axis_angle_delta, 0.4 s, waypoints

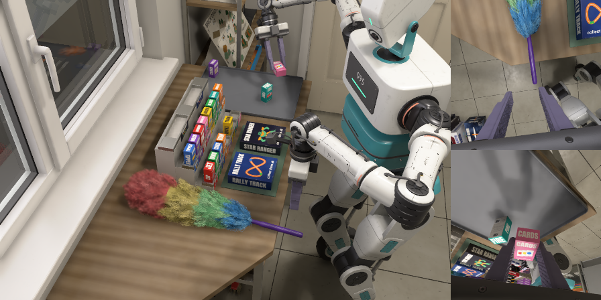R 217 -550 117, -6 60 -80, -100 -10 0, 39. L 397 222 197, 0 0 -100, -45 -89 0, 50. Base. Camera 784 1121 1255, -15 -72 -67, -98 21 -1

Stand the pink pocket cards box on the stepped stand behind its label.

right position: 1.3 0.3 2.0; rotation: -0.92 -0.37 0.11 10.9; gripper: 3.8
left position: 0.0 0.0 0.0
base: 0.0 0.0 0.0
